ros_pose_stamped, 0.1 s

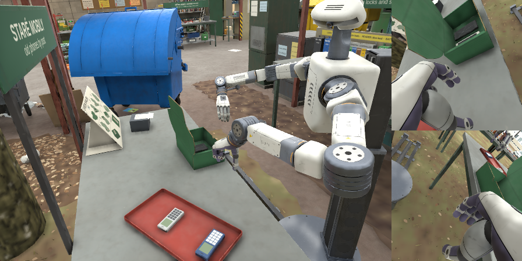R 509 -355 851, -3 14 -99, -22 96 14, 52, tips 15 13 124, 21 80 125, 4 80 126, -13 80 121, -28 83 109. L 447 246 932, 1 -1 -100, -74 67 -1, 66, tips 15 -7 125, 23 -88 125, 7 -88 125, -10 -40 66, -21 -39 60. Base. Camera 367 1088 1499, 20 -87 -45, -98 -20 -6
right_pose: {position: {x: 0.5086, y: -0.3553, z: 0.8515}, orientation: {x: 0.113, y: -0.991, z: -0.070, w: 0.006}}
right_gripper: {position: 0.0519}
right_thumb: {thumb_x: 0.0147, thumb_y: 0.0131, thumb_z: 0.1244}
right_index: {index_x: 0.0209, index_y: 0.0799, index_z: 0.1253}
right_middle: {middle_x: 0.0036, middle_y: 0.0802, middle_z: 0.1256}
right_ring: {ring_x: -0.0130, ring_y: 0.0803, ring_z: 0.1212}
right_little: {little_x: -0.0277, little_y: 0.0829, little_z: 0.1093}
left_pose: {position: {x: 0.4472, y: 0.2457, z: 0.9324}, orientation: {x: -0.404, y: 0.915, z: -0.007, w: 0.002}}
left_gripper: {position: 0.0663}
left_thumb: {thumb_x: 0.0150, thumb_y: -0.0066, thumb_z: 0.1247}
left_index: {index_x: 0.0235, index_y: -0.0877, index_z: 0.1254}
left_middle: {middle_x: 0.0066, middle_y: -0.0881, middle_z: 0.1254}
left_ring: {ring_x: -0.0096, ring_y: -0.0402, ring_z: 0.0664}
left_little: {little_x: -0.0212, little_y: -0.0389, little_z: 0.0600}
base: {forward: 0.0000, left: 0.0000, turn_left: 0.000}

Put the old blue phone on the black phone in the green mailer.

right_pose: {position: {x: 0.5090, y: -0.3554, z: 0.8512}, orientation: {x: 0.113, y: -0.991, z: -0.070, w: 0.006}}
right_gripper: {position: 0.0521}
right_thumb: {thumb_x: 0.0147, thumb_y: 0.0130, thumb_z: 0.1244}
right_index: {index_x: 0.0208, index_y: 0.0798, index_z: 0.1252}
right_middle: {middle_x: 0.0037, middle_y: 0.0803, middle_z: 0.1255}
right_ring: {ring_x: -0.0130, ring_y: 0.0804, ring_z: 0.1212}
right_little: {little_x: -0.0276, little_y: 0.0823, little_z: 0.1091}
left_pose: {position: {x: 0.4506, y: 0.3006, z: 0.9244}, orientation: {x: -0.432, y: 0.902, z: -0.007, w: 0.002}}
left_gripper: {position: 0.0665}
left_thumb: {thumb_x: 0.0151, thumb_y: -0.0063, thumb_z: 0.1247}
left_index: {index_x: 0.0234, index_y: -0.0879, index_z: 0.1254}
left_middle: {middle_x: 0.0066, middle_y: -0.0881, middle_z: 0.1259}
left_ring: {ring_x: -0.0096, ring_y: -0.0403, ring_z: 0.0667}
left_little: {little_x: -0.0211, little_y: -0.0390, little_z: 0.0600}
base: {forward: 0.0000, left: -0.0001, turn_left: 0.000}
